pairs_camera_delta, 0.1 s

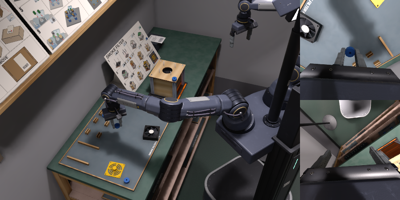R 493 -321 1739, 7 71 70, -85 40 -33, 110. L -170 128 1639, 6 71 70, -94 27 -19, 27. Base. Camera 1345, -7 -71 -70

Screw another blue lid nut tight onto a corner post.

R: position x=+0 y=+0 z=+0 rotation rx=+0.0 ry=-0.1 rz=+0.1 | L: position x=+24 y=-44 z=+27 rotation rx=-0.4 ry=-4.6 rz=-4.6 grip=-27 | base forward=+0 left=+0 turn_left=+0.0
